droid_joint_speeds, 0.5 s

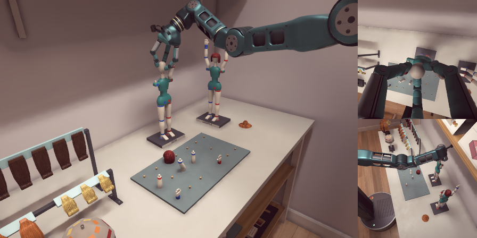R joints 14 70 47 54 -92 110, 729 -27 354, 25 20 -95, -34 -90 -28, 27, tips 0 -21 151, 19 11 151, -19 11 152. Torso joints 677. Base. Camera -10 674 596, 61 -66 -44, -74 -67 -2

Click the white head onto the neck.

[0.00, -0.02, -0.01, 0.00, 0.02, -0.02, 0.92, 0.000, 0.000, 0.000, 0.000, 0.000, 0.000, 0.000, 0.000, 0.000, 0.000, 0.000, 0.000, 0.000]
